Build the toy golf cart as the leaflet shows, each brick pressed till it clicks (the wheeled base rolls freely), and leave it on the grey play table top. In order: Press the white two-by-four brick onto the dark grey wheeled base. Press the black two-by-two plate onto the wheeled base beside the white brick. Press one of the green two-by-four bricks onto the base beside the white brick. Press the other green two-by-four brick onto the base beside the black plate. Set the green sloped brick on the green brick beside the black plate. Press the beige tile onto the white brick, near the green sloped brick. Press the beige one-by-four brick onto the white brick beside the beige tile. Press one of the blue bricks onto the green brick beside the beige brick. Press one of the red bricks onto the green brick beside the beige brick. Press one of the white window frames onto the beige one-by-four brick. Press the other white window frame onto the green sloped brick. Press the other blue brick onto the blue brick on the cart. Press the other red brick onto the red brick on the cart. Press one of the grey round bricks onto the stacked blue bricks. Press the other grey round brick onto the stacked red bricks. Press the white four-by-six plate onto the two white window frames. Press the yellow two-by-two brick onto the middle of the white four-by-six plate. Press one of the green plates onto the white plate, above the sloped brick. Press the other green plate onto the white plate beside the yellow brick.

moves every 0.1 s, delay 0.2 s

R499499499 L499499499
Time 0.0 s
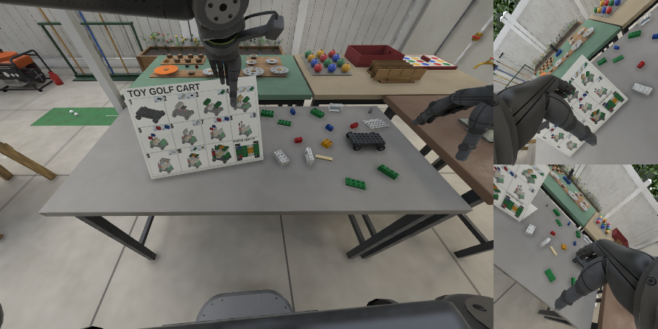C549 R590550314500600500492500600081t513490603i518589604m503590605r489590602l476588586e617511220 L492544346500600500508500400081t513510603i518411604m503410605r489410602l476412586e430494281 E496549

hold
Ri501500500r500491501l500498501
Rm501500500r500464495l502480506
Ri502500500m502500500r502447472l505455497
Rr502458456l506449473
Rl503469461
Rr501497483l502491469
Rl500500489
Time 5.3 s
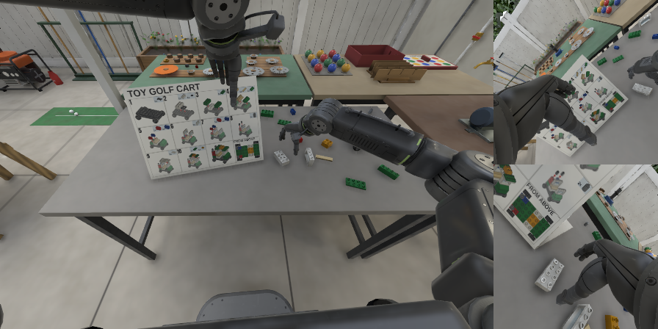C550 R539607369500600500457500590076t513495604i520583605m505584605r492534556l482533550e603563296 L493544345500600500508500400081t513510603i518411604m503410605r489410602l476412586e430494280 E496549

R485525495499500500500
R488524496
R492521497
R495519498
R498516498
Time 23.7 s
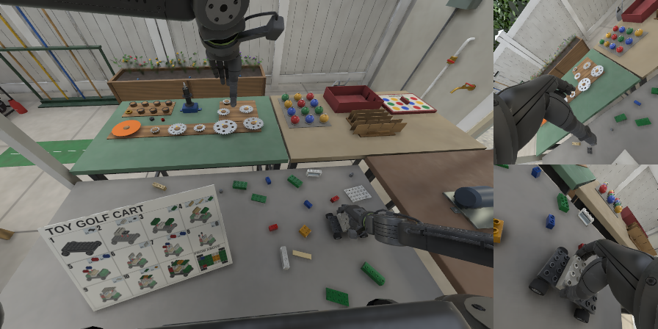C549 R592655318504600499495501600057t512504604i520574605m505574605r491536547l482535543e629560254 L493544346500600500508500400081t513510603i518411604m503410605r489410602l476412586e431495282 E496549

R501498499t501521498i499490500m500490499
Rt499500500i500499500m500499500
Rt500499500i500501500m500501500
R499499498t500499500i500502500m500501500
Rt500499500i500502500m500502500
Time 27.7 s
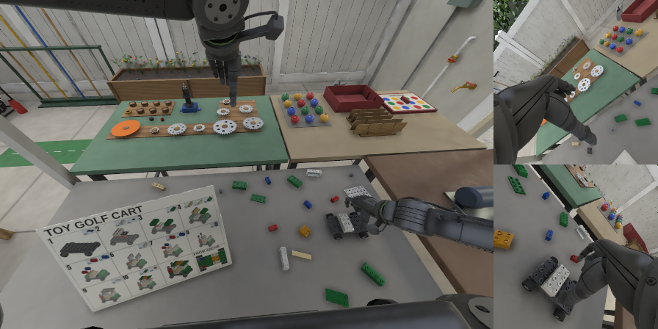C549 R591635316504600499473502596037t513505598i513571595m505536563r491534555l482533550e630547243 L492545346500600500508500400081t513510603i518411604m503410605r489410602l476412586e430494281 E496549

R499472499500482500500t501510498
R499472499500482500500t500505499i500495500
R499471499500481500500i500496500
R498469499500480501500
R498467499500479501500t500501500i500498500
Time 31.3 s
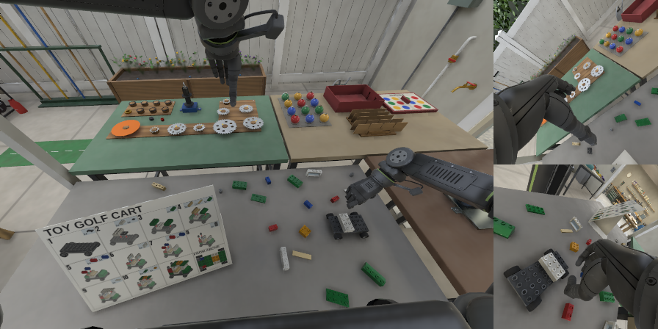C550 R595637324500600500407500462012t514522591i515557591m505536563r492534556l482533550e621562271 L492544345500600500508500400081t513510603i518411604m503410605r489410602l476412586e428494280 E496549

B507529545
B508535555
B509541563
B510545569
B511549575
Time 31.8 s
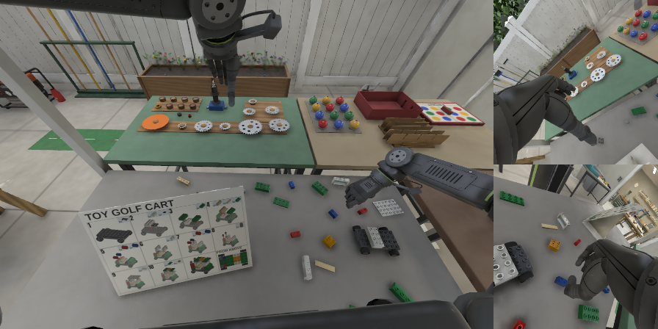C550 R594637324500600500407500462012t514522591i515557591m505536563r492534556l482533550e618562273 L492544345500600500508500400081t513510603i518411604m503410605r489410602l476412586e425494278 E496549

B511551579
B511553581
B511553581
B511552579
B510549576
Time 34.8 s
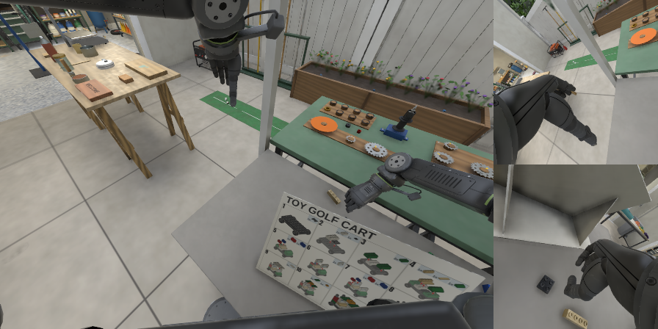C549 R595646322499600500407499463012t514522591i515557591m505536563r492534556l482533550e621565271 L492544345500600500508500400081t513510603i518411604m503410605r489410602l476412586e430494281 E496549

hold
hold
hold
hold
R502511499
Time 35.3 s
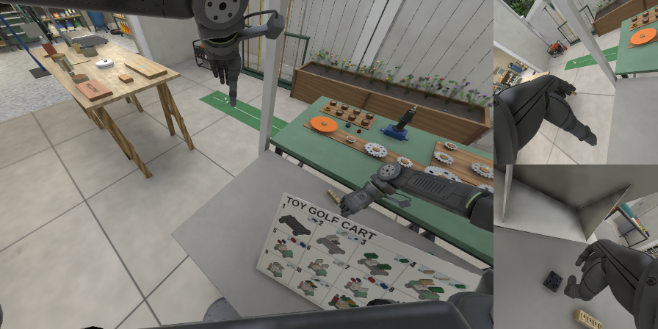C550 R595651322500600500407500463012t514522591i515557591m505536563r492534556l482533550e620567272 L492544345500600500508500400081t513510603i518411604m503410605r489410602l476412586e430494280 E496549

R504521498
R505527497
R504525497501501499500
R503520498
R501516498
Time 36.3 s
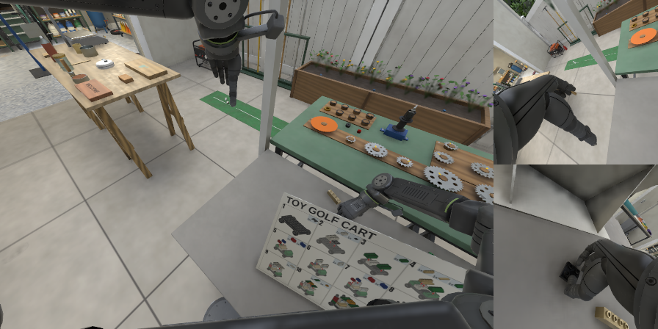C550 R597665322500600500407500464012t514522591i515557591m505536563r492534556l482533550e616575275 L492544345500600500508500400081t513510603i518411604m503410605r489410602l476412586e430494280 E496549

Rt500505500
Rt500501500
Rt500502499i500497499m500500498r500500498l500500499
Rl500500498
Rm500500497r500500497
R500499499m500500497l500500498
R500498499
Rm500500498r500501498l500501499
hold
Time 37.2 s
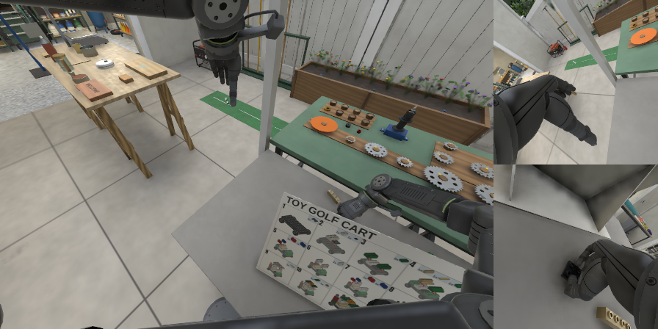C550 R597665322500600500407501464011t514523590i514556591m505536559r492534553l482533548e616575275 L492544345500600500508500400081t513510603i518411604m503410605r489410602l476412586e430494280 E496549

Rt500502500i500499500l500501499
hold
Rt500503501i500497501m500500505r500499504l501499503
R500493499t500503501i500496501
R502482498500502500500t500498501e507487497
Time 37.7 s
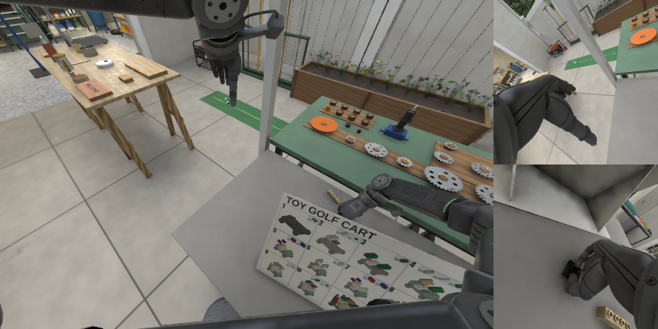C550 R597665322500600500407501464007t514525590i515554591m505536558r492534551l482534546e616575275 L492544345500600500508500400081t513510603i518411604m503410605r489410602l476412586e430494280 E496549

R511473496500506500500t500498500i501495500
R524469493500512500500i501494499
R534470490500516500500i501494499
R537473489500517500500i500494499
R533478490500515500500i501493499
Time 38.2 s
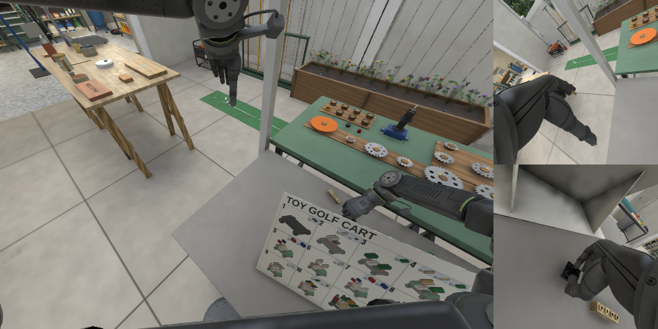C550 R602656320501600500404501472007t514523591i515550593m505536562r492533555l482533550e622567269 L492544345500600500508500400081t513510603i518411604m503410605r489410602l476412586e430494280 E496549

R527482492500513500500t500502498i501497498
R518488495500509500500t500505498i501496497m500500499r500500499
R509493497m500500498r500500498l500500498
Rm500500497
Rm500500497r500500498
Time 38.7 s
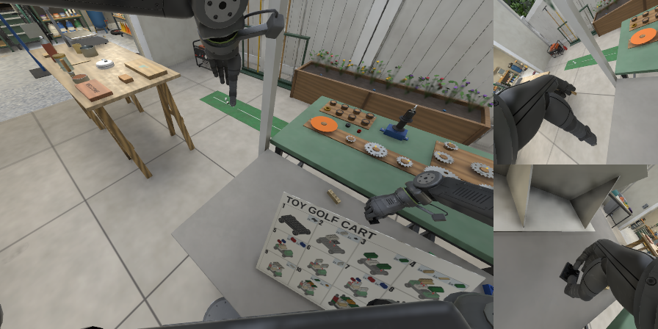C550 R615648317501600500400501492007t514523592i515549593m505536562r492534555l482533550e625563262 L492544346500600500508500400081t513510603i518411604m503410605r489410602l476412586e430494280 E496549

hold
Rm500500498r500501498l500501499
B500499497
B498494490
B496488479
B494481467
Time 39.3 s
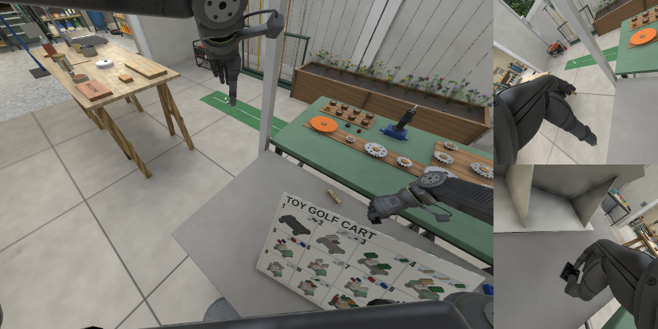C550 R616647317501600500400501492007t514524592i515549593m505536558r492534551l482534547e626562262 L492544345500600500508500400081t513510603i518411604m503410605r489410602l476412586e431494280 E496549

B493476455
B491470445
B489466437
B487462430
B486459425
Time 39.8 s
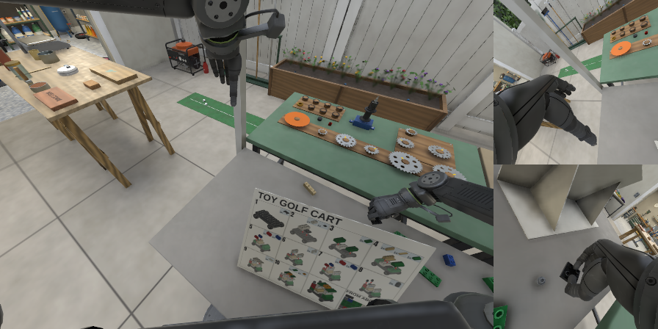C550 R616648317501600500400501492007t514524592i515549593m505536557r492534551l482534547e629562258 L493544345500600500508500400081t513510603i518411604m503410605r489410602l476412586e434494281 E496549

B486457421
B485456419
B485456419
B485457420
B486459424
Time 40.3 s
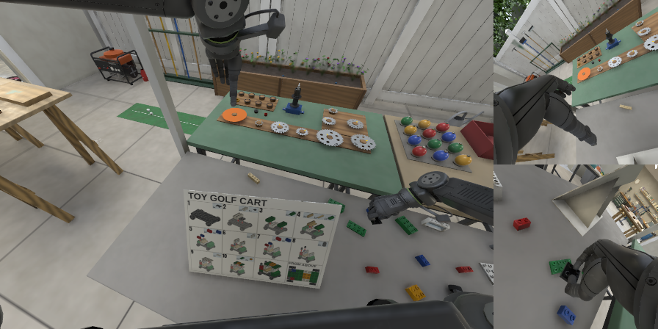C550 R615648317500600500400500492007t514524592i515549593m505536557r492534551l482534547e629562257 L492544345500600500508500400081t513510603i518411604m503410605r489410602l476412586e434494281 E496549

B487462429
B488465436
R498498499 B490469444
R498498499500500499500 B492475453
B494481464
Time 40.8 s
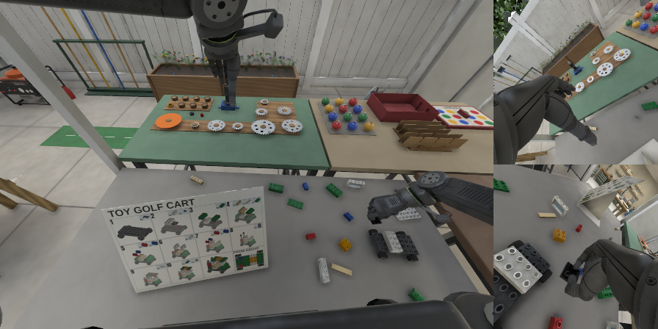C550 R615648317500600500400500492007t514524592i515549593m505536557r492534551l482534547e624562262 L492544345500600500508500400081t513510603i518411604m503410605r489410602l476412586e429494280 E496549

B496487475
B498493487
hold
hold
hold
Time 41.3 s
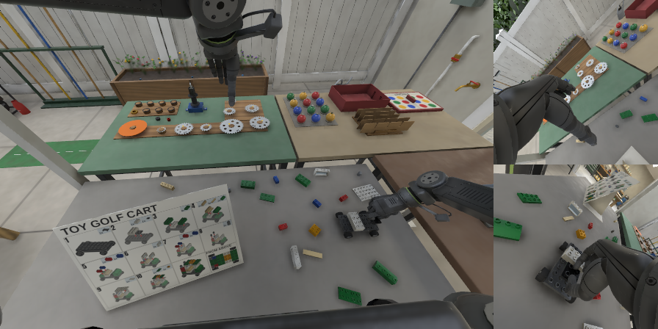C549 R614648317501600500400501492007t514524592i515549593m505536557r492534551l482534547e624562262 L492544346500600500508500400081t513510603i518411604m503410605r489410602l476412586e428494281 E496549

hold
hold
hold
hold
hold
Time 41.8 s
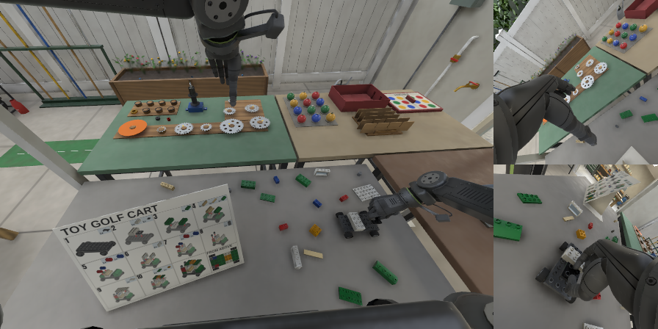C550 R615648317501600500400501492007t514524592i515549593m505536557r492534551l482534547e625562262 L492544345500600500508500400081t513510603i518411604m503410605r489410602l476412586e430494280 E496549

R497501505500499500500
R496502510
R496502510
R497501505500499500500
hold
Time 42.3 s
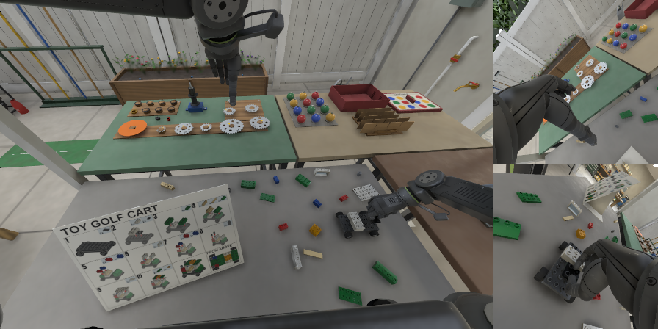C550 R614648320501600500400501491007t514524592i515549593m505536557r492534551l482534547e624564265 L492544346500600500508500400081t513510603i518411604m503410605r489410602l476412586e430494280 E496549

hold
L499499498
R498499498
R493503496
R487508494500501500500
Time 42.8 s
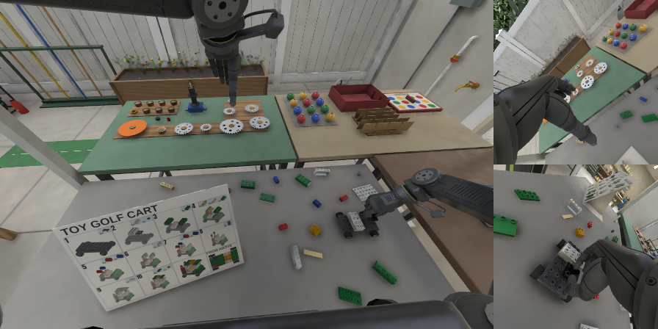C550 R614649320501600500400501490007t514524592i515549593m505536557r492534551l482534547e624564265 L492544345500600500508500400081t513510603i518411604m503410605r489410602l476412586e430494280 E496549

R487513494
R491515496
R495512499
hold
R498502500
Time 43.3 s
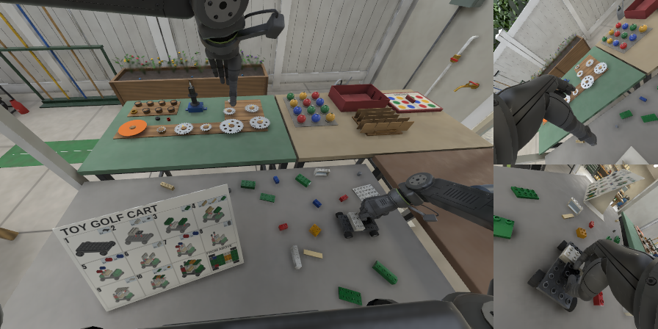C550 R610654319501600500400501491007t514524592i515549593m505536557r492534551l482534547e623566265 L492544345500600500508500400081t513510603i518411604m503410605r489410602l476412586e430494280 E496549

R498500499
R498500499t500504498i501495498l500500499
R498501499
R499502499
hold
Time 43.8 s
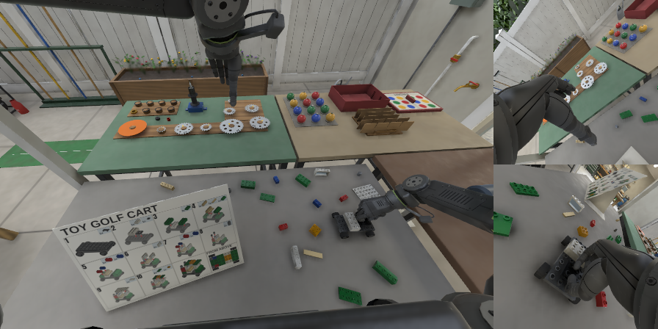C550 R610654319501600500400501491006t515524592i515548593m505536557r492534551l482534546e623567266 L492544345500600500508500400081t513510603i518411604m503410605r489410602l476412586e430494280 E496549

R500502498
R500503497
hold
hold
R499503498
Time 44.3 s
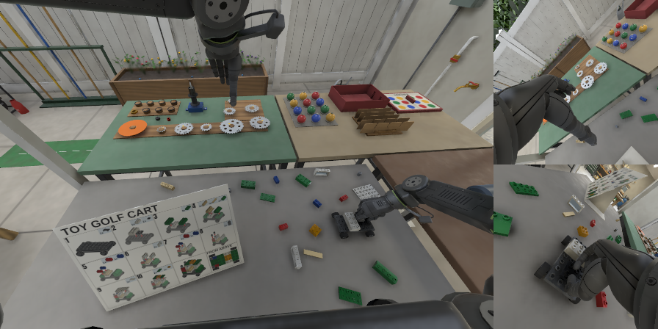C550 R610655319501600500400501491006t515524592i516548592m505536557r492534551l482534546e623567266 L493544346500600500508500400081t513510603i518411604m503410605r489410602l476412586e430494281 E496549

hold
R500505498
R500506498
R500508498
R500510498
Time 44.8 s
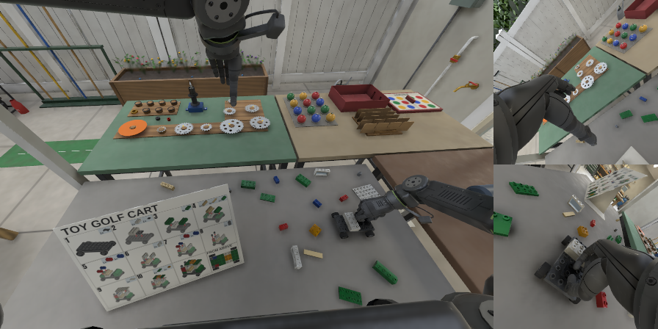C549 R610655319501600500400501491006t515524591i516548592m505536557r492534551l482534546e623567266 L493544346500600500508500400081t513510603i518411604m503410605r489410602l476412586e430494281 E496549

R500511498
R500512498
hold
R501512498
hold
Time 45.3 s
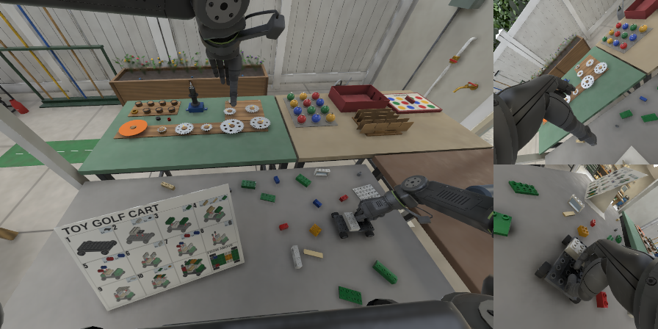C549 R610655320501600500400501492006t515524591i516549590m505536557r492534551l482534546e623568267 L493544346500600500508500400081t513510603i518411604m503410605r489410602l476412586e431495281 E496549

hold
hold
hold
R501508498
R501504498
R501501498
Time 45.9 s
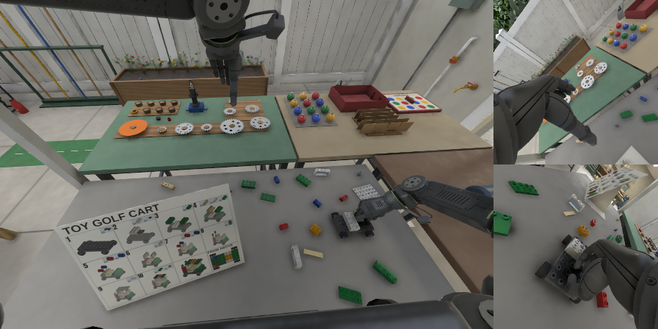C549 R610655320501600500400501492006t515524590i516549590m505536557r492534551l482534546e623568267 L493544346500600500508500400081t513510603i518411604m503410605r489410602l476412586e431495282 E496549

R500498498
R500495498
R499493498
R499490498
R499488499t500503499
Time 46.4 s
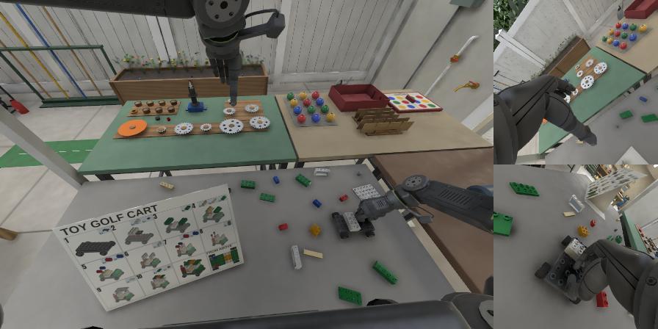C550 R610654319501600500400501491005t515524592i516548592m505536557r492534551l482534546e623566265 L493544346500600500508500400081t513510603i518411604m503410605r489410602l476412586e430494280 E496549

R499486499t500502499i500498499
R499487499t500504501i500498501m500500505r500499504l500499504
R499490499t500504501i500499501
Rt500504501
Rt500505500
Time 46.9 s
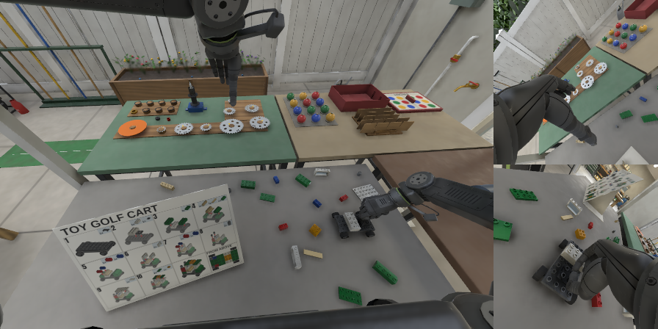C550 R610649319501600500400501491000t515531590i516543592m505536561r492533554l482533549e625564263 L492544345500600500508500400081t513510603i518411604m503410605r489410602l476412586e430494280 E496549

Rt500505500
R499496499500501500500
R499484499500505500500t500499500i500502500
R499468499500510500500t500493500i499508500
R499455499500515500500t500489500i499511499
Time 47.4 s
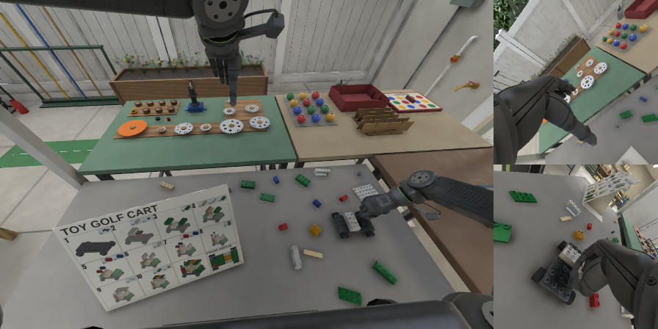C550 R610648319501600500400501492000t514534591i516544593m505536562r492533555l482533550e625563262 L492544345500600500508500400081t513510603i518411604m503410605r489410602l476412586e430494280 E496549

R499449498500519500500t500490500i499510499
R499447499500521500500
R499447499500522500500t500497499i499502500
R499447500500522500500t500499499
R499447499500522501500
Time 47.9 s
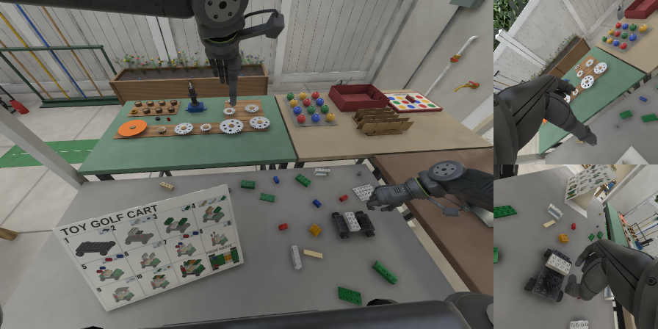C549 R610626319501600500402501520011t514523591i515556591m505536562r492533555l482533550e629552250 L492544346500600500508500400081t513510603i518411604m503410605r489410602l476412586e430494281 E496549

R499447499500522501500
R499447499500522501500
R499447499500522500500
R499447499500522500500e498487476
R501449499500522500500e498491478
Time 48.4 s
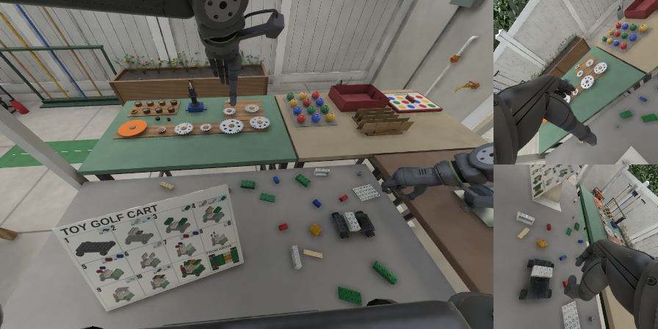C549 R610604319501600500414501551011t514522590i514556592m505536562r492533555l482533550e630543238 L492544346500600500508500400081t513510603i518411604m503410605r489410602l476412586e430494281 E496549

R503453499500522500500e497490481
R508469499500522501500e497490484
R511488498500522501500e497491486
R512511499501522500500
R510529499501522500500
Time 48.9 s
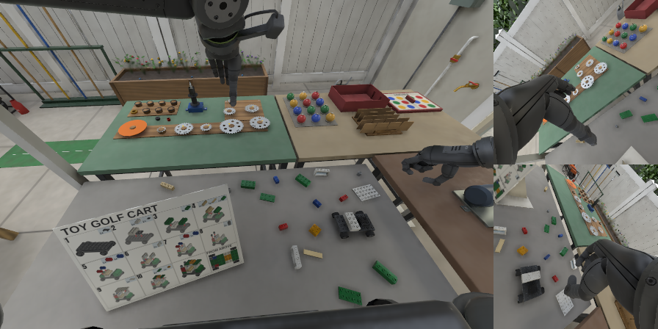C549 R611587319500600499433501574011t514522590i514556592m505536562r492533555l482533550e628538229 L492544346500600500508500400081t513510603i518411604m503410605r489410602l476412586e430494281 E496549

R506543499500522499500
R502548498500522500500
R500550498500522499500
R499549498501521499500
R499548498501519499500
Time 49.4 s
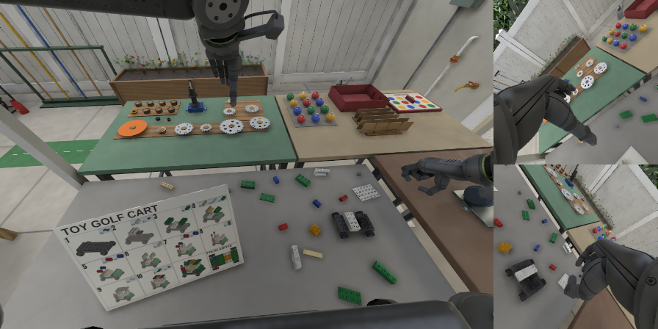C549 R615604319500600499465501594011t514522590i514556592m505536562r492533555l482533550e628535228 L492544346500600500508500400081t513510603i518411604m503410605r489410602l476412586e430494281 E496549

R498547498501518500500
R498546499500515500500
R498545499500513500500
R499545499
R499545499
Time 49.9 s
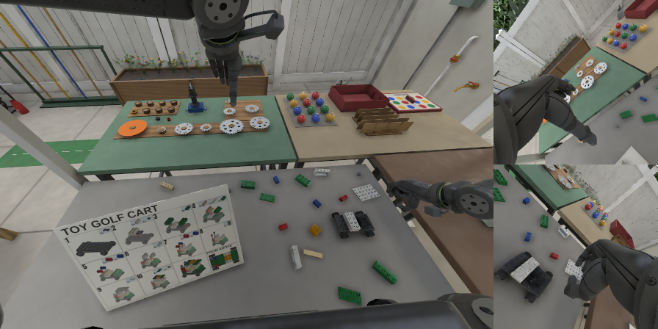C549 R615623319500600499488501599011t514522590i514556592m505536562r492533555l482533550e629538236 L492544346500600500508500400081t513510603i518411604m503410605r489410602l476412586e430494281 E496549

R499540499
R499531499
R499518499
hold
hold
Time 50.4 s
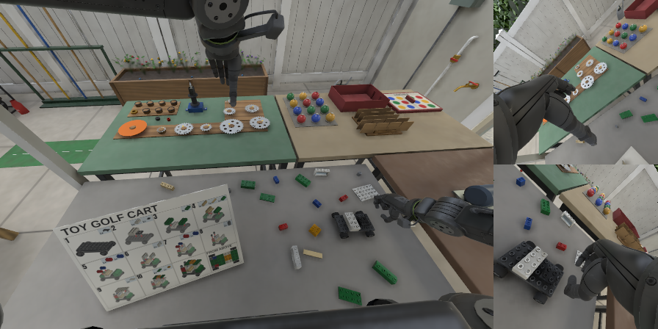C550 R615641319500600499492501600011t514522590i514556592m505536562r492533555l482533550e630547242 L492544346500600500508500400081t513510603i518411604m503410605r489410602l476412586e430494281 E496549

hold
R495510499501501500500
R490521499
R487527499501501500500
R488525499
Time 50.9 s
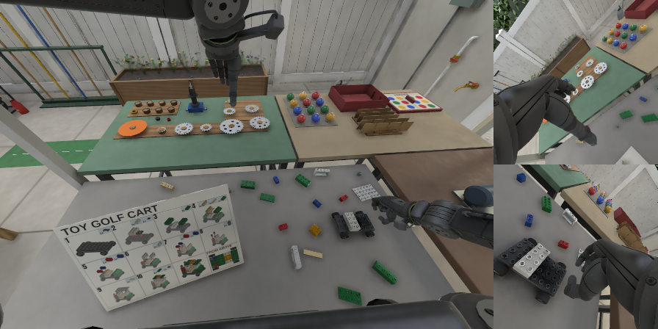C549 R614645319500600500493500600011t514522590i514556592m505536562r492533555l482533550e630549244 L492544346500600500508500400081t513510603i518411604m503410605r489410602l476412586e430494281 E496549

R491520499
R494516499
R497513499
R499511499
R499507499
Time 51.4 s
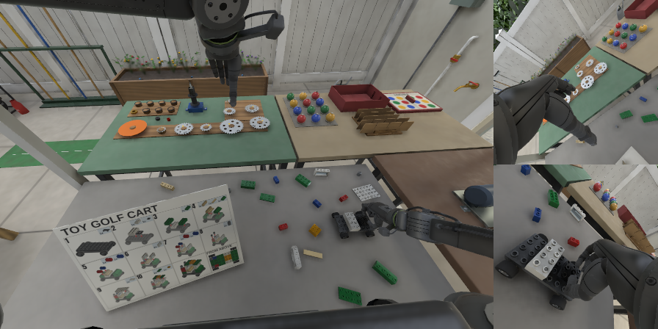C549 R610654319500600500494500600011t514522590i514556592m505536562r492533555l482533550e629555249 L492544346500600500508500400081t513510603i518411604m503410605r489410602l476412586e430494281 E496549

hold
hold
Rt500502500i500498500
Rt500505500i500495500
hold
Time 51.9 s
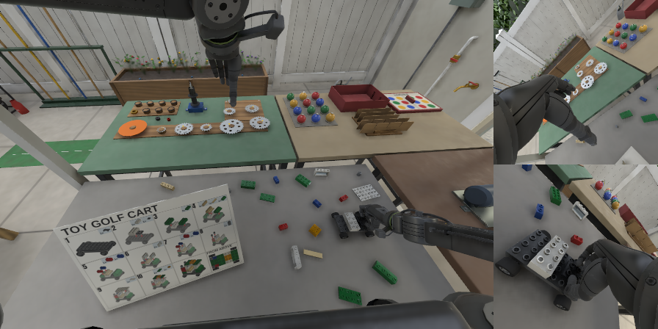C549 R610656319500600500494500600011t514523590i514556591m505536562r492533555l482533550e629556250 L492544346500600500508500400081t513510603i518411604m503410605r489410602l476412586e430494281 E496549

Rt500499501i501496501
Ri500500501
Rt500501499i500498499m500500499l500500499
Rt500502499i500499499m500500498r500500498l501501498
R500499499t500503499m500500497
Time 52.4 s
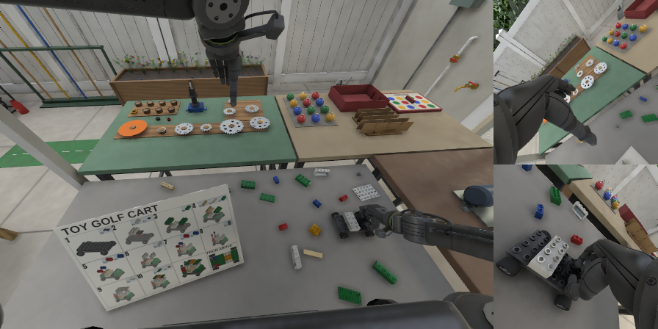C549 R610656319500600500494500600008t514524590i515552591m505536562r492533555l482533550e629556250 L493544346500600500508500400081t513510603i518411604m503410605r489410602l476412586e430494281 E496549

R500498499i500498500r500500498l500500498
hold
Rm500500498r500501498l500500499
hold
hold
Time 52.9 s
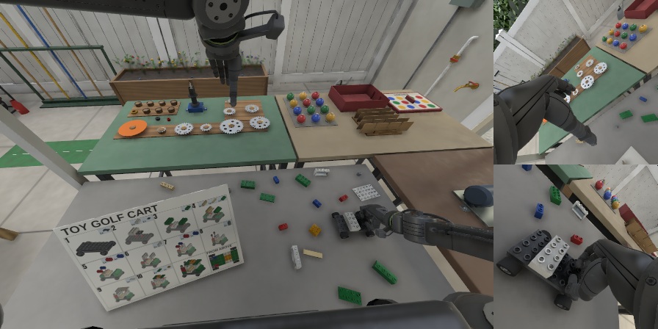C550 R610656319500600500494500600007t514524590i515552591m505536559r492534552l482533547e629555250 L492544346500600500508500400081t513510603i518411604m503410605r489410602l476412586e430494281 E496549

hold
hold
R499493499
R499486499
R499482499
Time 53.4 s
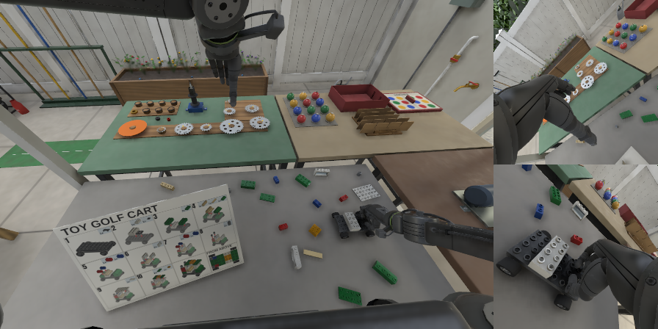C549 R610656319500600500494500600007t514525590i515552592m505536558r492534551l482533547e629555249 L492544346500600500508500400081t513510603i518411604m503410605r489410602l476412586e430494281 E496549

R498481499
R496484499
R495488499500499500500
R495498499t500502500i500497499l500500499
R497506499r499500499
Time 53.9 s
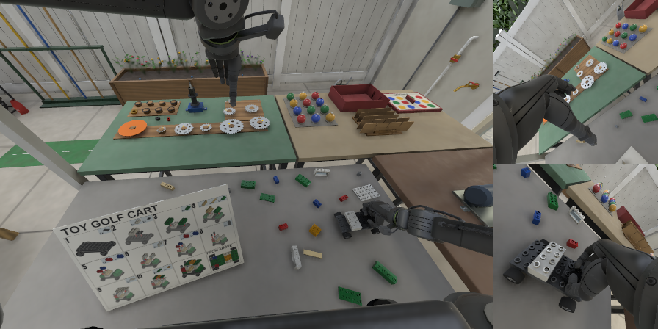C549 R610649319500600500494500600005t514526590i515551591m505536558r492534551l482533547e630552246 L492544346500600500508500400081t513510603i518411604m503410605r489410602l476412586e430494281 E496549

R499507499t500501501i500499501m500500505r499499504l500499504
Rt500504501i500496501
Rr500500504l500500503
Rt500504500i500495500
Rt500504500i500496500
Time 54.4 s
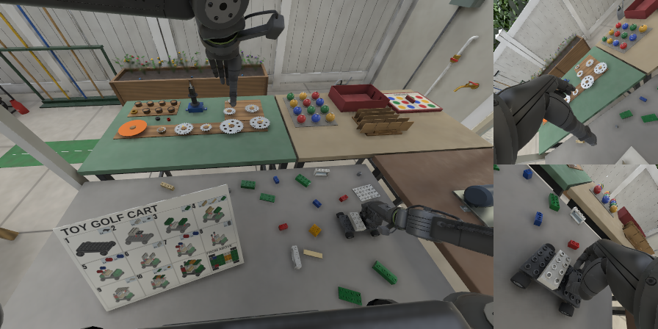C550 R609650319500600500493500600000t514530591i515546592m505536562r491533555l482533550e629553247 L492544346500600500508500400081t513510603i518411604m503410605r489410602l476412586e430494281 E496549

Rt500504500
Rt500504500i500498499
Rt500500499 Lt501500500
Rt501502498i501496497m500500499r500500499l501500499 Lt517490502i501494498m500497500r500499500
Ri501496498m500500498r500500497l501500498 Lt542465496i502486493m500488497r499493497l499498499
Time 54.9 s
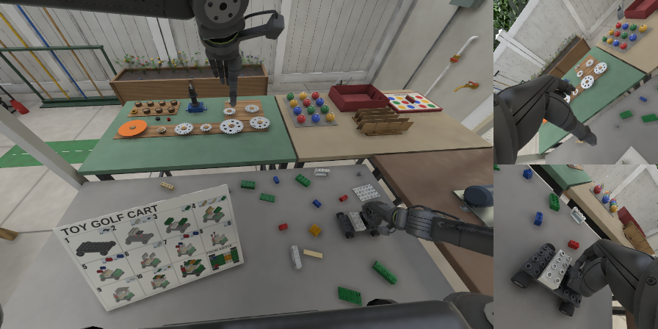C549 R609650319500600500493500600000t514534591i516543592m505536562r492534556l482533550e629553247 L492544346500600500508500400081t513510603i518411604m503410605r489410602l476412586e430494281 E496549

Rm500500497 Lt549440481i504473482m500477492r498487494l496495497
Rr500500498l500500498 Lt527426465i504476482m500469485r497476486l493490492
Rm500500498r500501498 Lt494435463m500477487r497479487l492489490
Rm500500498l500501499 Lr498485488l494490489
Rm500501498l500501499 Lt486483490i500497497m500496496
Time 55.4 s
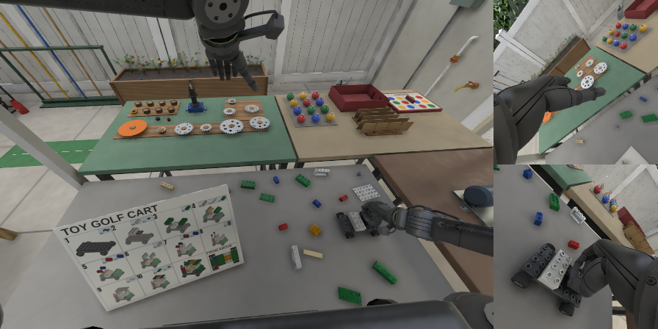C549 R609650319500600500493500600000t515533590i516542592m505536559r492534552l482533547e629553247 L492544346500600500508500400038t564431574i522385588m503378592r486386590l470404580e430494281 E496549

Rr500500499 Lt494498500i497508507m500507505r499499498
Lt496512508i492533519m500540516r501523514l500506504
Rt500502499i500498498 Lt490524511i492559520m501576500r504565511l505537513
Lt481534505i496560510m502575468r506580479l512563495
Lt474534497i500543499r505556457l512556471
